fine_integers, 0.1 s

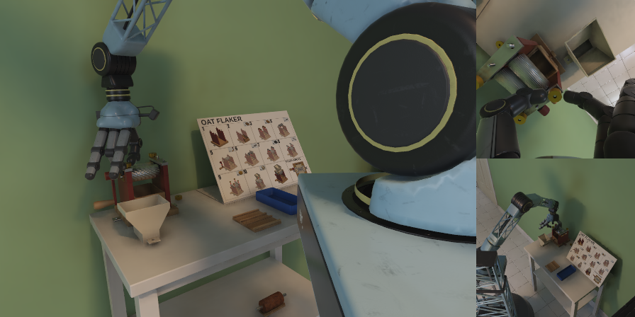R 596 -490 964, 0 0 -100, 3 100 0, 27, tips 0 -26 158, 30 124 158, 0 24 160, -30 121 160. Base. Camera 216 295 1155, 9 -97 -22, -100 -9 -4
59564,-49038,96379,-485,-31402,13,2670,0,-2638,15788,3034,12370,15794,0,2362,16010,-3034,12148,15989,0,0,0

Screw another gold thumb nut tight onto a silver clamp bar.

59574,-49018,96392,-179,-31407,13,1902,0,-2239,15786,3034,12460,15699,0,1859,16009,-3034,12424,15738,-10,0,1
